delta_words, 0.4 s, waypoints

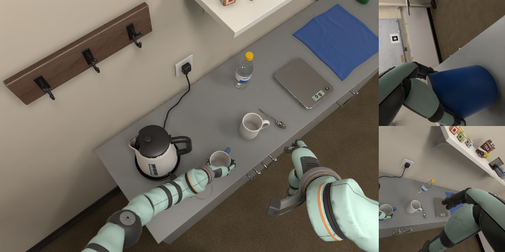R 204 601 154, 0 100 0, 13 0 99, 81, tips 13 -10 103, 18 89 104, 3 90 105. L 115 1103 322, 5 71 71, -100 0 7, 74, tips 13 2 105, 18 -86 105, 3 -82 106. Camera 1177, 0 92 39, 100 0 0

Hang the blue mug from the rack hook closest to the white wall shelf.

R right 0 tipaway 0 L right 2 up 12 near 1 tipaway 0 close 16t501469500i499524503m501513499
